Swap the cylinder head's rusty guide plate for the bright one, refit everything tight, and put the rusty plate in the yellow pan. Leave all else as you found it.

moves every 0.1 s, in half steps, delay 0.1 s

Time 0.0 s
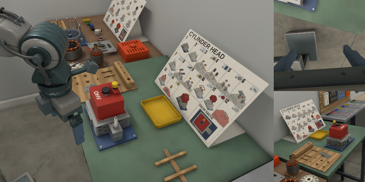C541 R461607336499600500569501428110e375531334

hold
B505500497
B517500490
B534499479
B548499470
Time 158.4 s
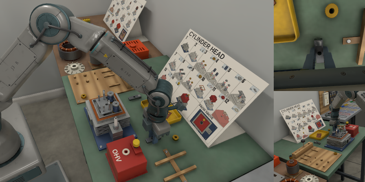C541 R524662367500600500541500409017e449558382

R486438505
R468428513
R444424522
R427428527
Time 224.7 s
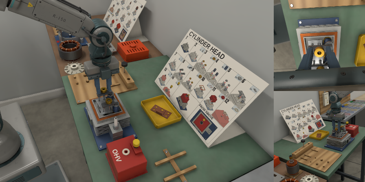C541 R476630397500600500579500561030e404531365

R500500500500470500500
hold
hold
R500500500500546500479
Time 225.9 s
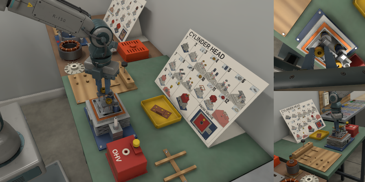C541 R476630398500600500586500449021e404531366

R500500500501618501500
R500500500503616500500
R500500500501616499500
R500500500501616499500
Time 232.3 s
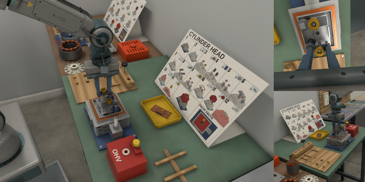C541 R476630398500600500414500449030e403531367

R501500501500384500500
R500498500499384499500
R500498500499382499500
R500500500500382500500
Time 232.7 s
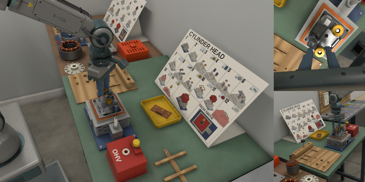C541 R476630398500600500478500402030e403531367

R500500500500384500500
R500500500500384500500
R499500499499384499500
R500500500497384500500
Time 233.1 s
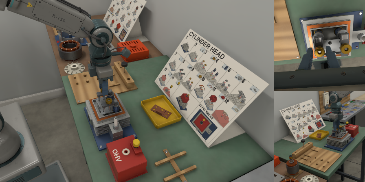C541 R476630398500600500556500417030e404531366

R500500500499384501500
R500500500500382500500
R500500500500382500500
R500498500499384499500
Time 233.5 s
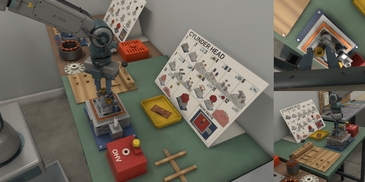C541 R476630398500600500599500485030e404531365

R500500500499384499500
R501500499500384500500
R500500500500390500500
R500500500500428500500
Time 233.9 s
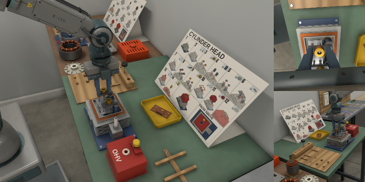C541 R476630398500600500579500561030e404531365

R500500500500478500480
R500500500500540500500
R500500500500588500500
R500500500500612500500
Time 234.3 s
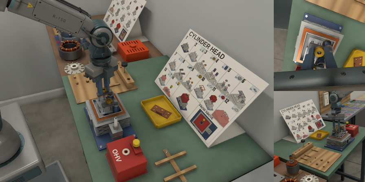C541 R476630398500600500578500563022e404531365

R500500500500616500500
R500500500500616500500
R500500500501618501500
R500500500501618501500
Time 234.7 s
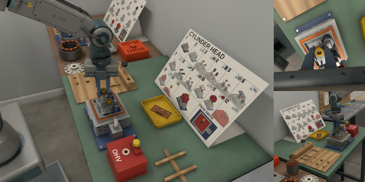C541 R476630398500600500599500487022e404531365

R500500500501616499500
R500500500501616499500
R500500500503618500500
R500500500501618501500
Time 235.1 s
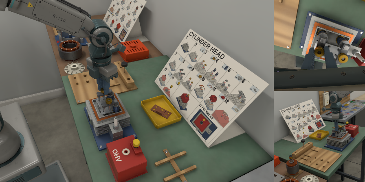C541 R476630398500600500558500419022e404531366

R500500500501616501500
R500500500501616501500
R500500500503616500500
R500500500501618499500
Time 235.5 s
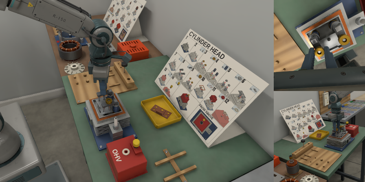C541 R476630397500600499481499402022e404531366

R499500501501618499500
R499500501503616500500
R499500501503616500500
R500500500501616499500
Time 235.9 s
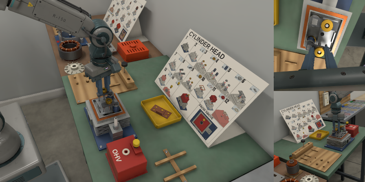C541 R476630397500600500415499447022e403531367

R500500500501610499500
R500500500501572499500
R500500500501522499510
R500500500501460499507
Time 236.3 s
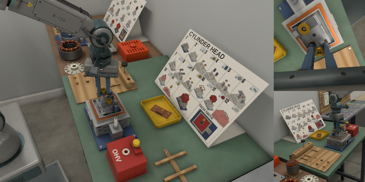C541 R476630397500600500400500506022e403531367

R500500500500412500500
R500500500500388500500
R500500500499384499500
R500500500499384499500
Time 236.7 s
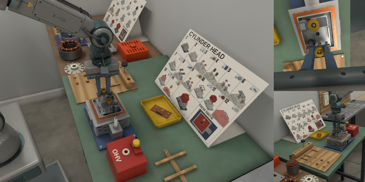C541 R476630397499600500414500449028e403531367

R500500500500382500500
R500500500500382500500
R501500501500384500500
R499498501500384500500
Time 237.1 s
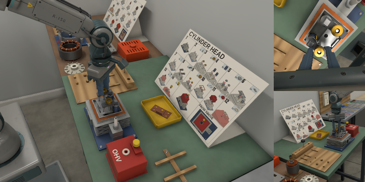C541 R476630397500600500478500402029e404531366

R500500500500384500500
R500500500500384500500
R500500500499384499500
R500500500499382499500
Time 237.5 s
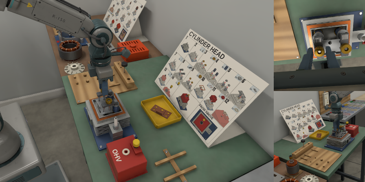C541 R476630398500600501556501417029e404531365

R500500500497382500500
R500500500499384501500
R501500499500384500500
R500498500500384500500
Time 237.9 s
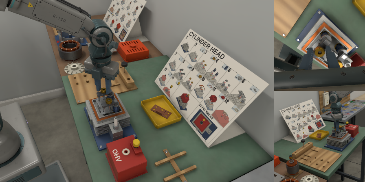C541 R476630398500600500599500484029e404531365

R500498500499384499500
R500500500499382499500
R500500497500390500500
R500500500500428500500
